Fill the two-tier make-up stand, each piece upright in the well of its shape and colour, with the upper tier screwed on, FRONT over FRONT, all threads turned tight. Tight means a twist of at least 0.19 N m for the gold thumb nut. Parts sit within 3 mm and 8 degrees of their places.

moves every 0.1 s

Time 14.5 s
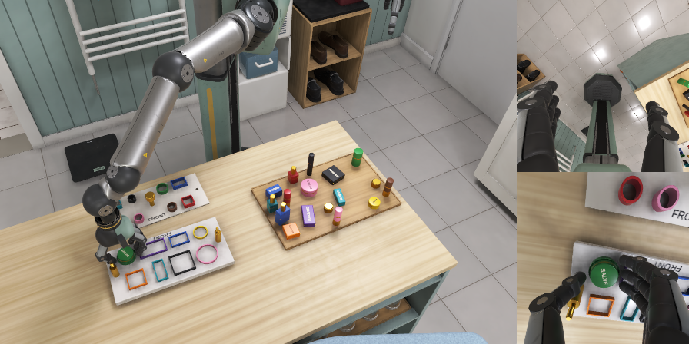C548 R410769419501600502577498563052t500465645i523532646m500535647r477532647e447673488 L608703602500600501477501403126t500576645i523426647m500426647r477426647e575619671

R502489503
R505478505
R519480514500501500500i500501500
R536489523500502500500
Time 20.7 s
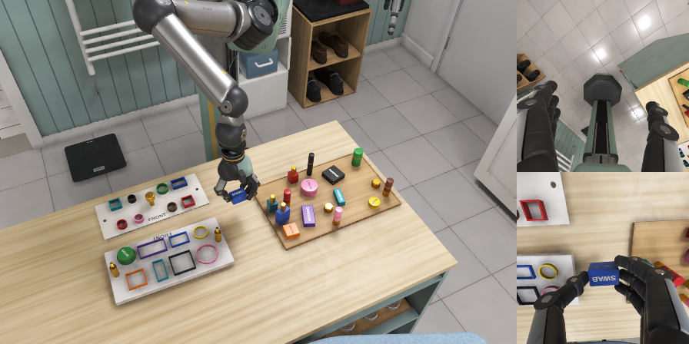C548 R482756457504600497590497544041t500471645i523526646m500530647r477525647e436646508 L608703602500600501477501403126t500576645i523426647m500426647r477426647e575619671

R454507473499503499500m500493499
R454507473498503498500t500505499i500499500m500493499r500499500
R453508472498502498500t500508498i500498499m500492498r500497499
R455507473498502499500t500509498m500492498
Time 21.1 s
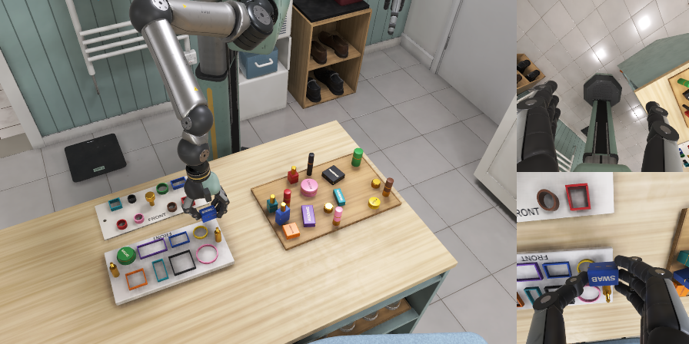C548 R462760444507600496591495541040t500471645i523525646m500529647r477524646e434648509 L608703602500600501477501403126t500576645i523426647m500426647r477426647e575619671

R458507475498502499500t500508498
R461506478498502499500t500506499i500499500m500492498
R473507485t500505499m500492498r500501500
R485507492499501500500t500504499
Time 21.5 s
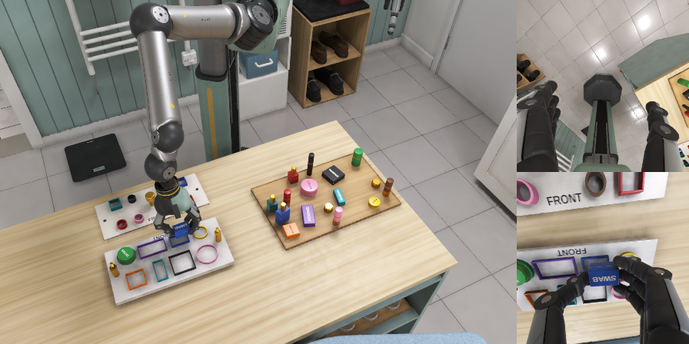C548 R446764434508599494592495539040t500472645i523524645m500530647r477523646e434652506 L608703602500600501477501403126t500576645i523426647m500426647r477426647e575619671

R493505497i500501501m500493499
R497502500
Rm500492498
hold
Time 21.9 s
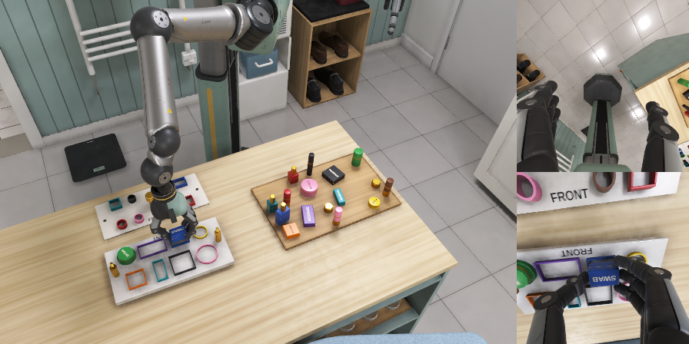C548 R444765433508599493592495538040t500472645i523525646m500530647r477523646e434654505 L609703602500600501477501403126t500576645i523426647m500426647r477426647e575619671

hold
R500499501
hold
hold
Rt500505499
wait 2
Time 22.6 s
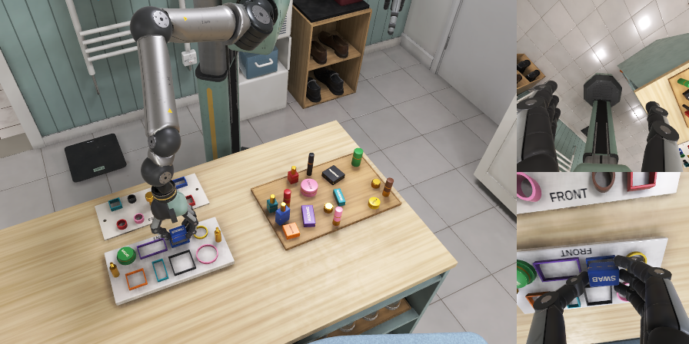C548 R444765433508599493592495538040t500472645i523525646m500529647r477523646e434654505 L608703602500600501477501403126t500576645i523426647m500426647r477426647e575619671

R498499500500499499500
R498500500499499498500
R498501500
R499502501
